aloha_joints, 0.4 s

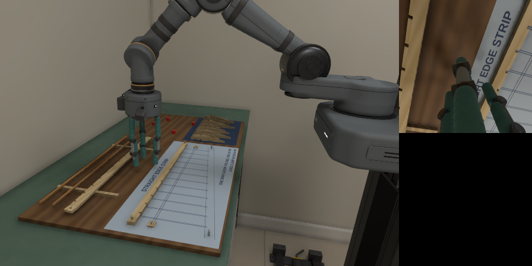R joints 5 -14 50 89 -12 48 26, 630 56 859, -1 0 -100, -50 -87 0, 49. Torso joints 771. Base. Camera 331 786 1224, 18 -92 -34, -98 -20 4
[0.082, -0.243, 0.868, 1.559, -0.212, 0.838, 0.462, 0.38, 0.771, 0.000, 0.000, 0.000]

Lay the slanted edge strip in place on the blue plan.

[0.007, -0.133, 1.140, 0.935, -0.345, 1.254, 0.301, 0.39, 0.771, 0.000, 0.000, 0.000]
